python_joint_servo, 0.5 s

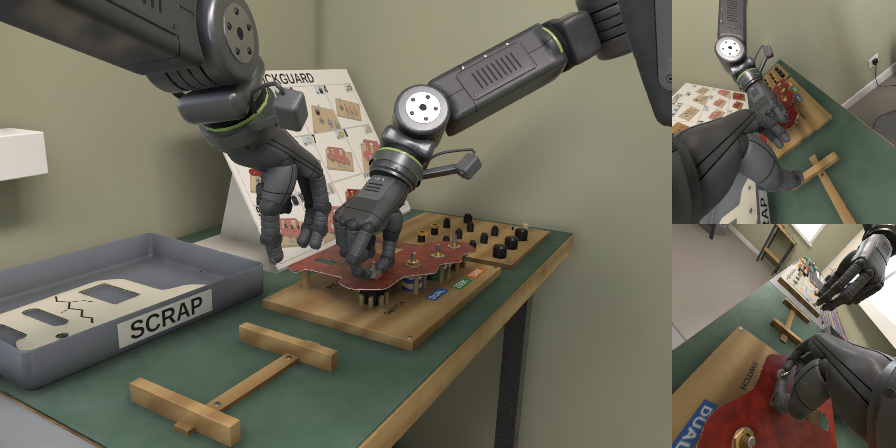R joints 80 22 -112 89 116 -35 -57, 434 40 30, -1 5 -100, -23 97 5, 5, tips 14 27 90, 15 52 91, 5 37 56, -8 34 51, -17 33 46. L joints 82 73 -104 129 83 -38 -14, 383 178 108, 0 0 -100, -38 92 0, 40, tips 13 -13 104, 20 -66 105, 6 -65 105, -8 -34 56, -18 -33 50. Torso joints 797. Base. Camera -68 461 273, 78 -57 -26, -59 -81 1
right.servo_j([1.392, 0.376, -1.953, 1.553, 2.031, -0.606, -0.993])
right.gripper.move(0.005)
right.move_thumb(0.014, 0.027, 0.090)
right.move_index(0.015, 0.052, 0.091)
right.move_middle(0.005, 0.037, 0.056)
right.move_ring(-0.008, 0.034, 0.051)
right.move_little(-0.017, 0.033, 0.046)
left.servo_j([1.427, 1.268, -1.819, 2.245, 1.445, -0.667, -0.249])
left.gripper.move(0.040)
left.move_thumb(0.013, -0.013, 0.104)
left.move_index(0.020, -0.066, 0.105)
left.move_middle(0.006, -0.065, 0.105)
left.move_ring(-0.008, -0.034, 0.056)
left.move_little(-0.018, -0.033, 0.050)
torso.move(0.797)
base.move(0.000, 0.000, 0.000)

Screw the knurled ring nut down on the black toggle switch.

right.servo_j([1.526, 0.374, -2.150, 1.683, 1.882, -0.301, -0.561])
right.gripper.move(0.007)
right.move_thumb(0.014, 0.025, 0.090)
right.move_index(0.015, 0.053, 0.090)
right.move_middle(0.005, 0.037, 0.057)
left.servo_j([1.431, 1.266, -1.817, 2.247, 1.445, -0.672, -0.244])
left.gripper.move(0.039)
left.move_index(0.020, -0.065, 0.105)
left.move_middle(0.005, -0.066, 0.105)
left.move_ring(-0.009, -0.034, 0.056)
left.move_little(-0.017, -0.033, 0.050)
torso.move(0.796)
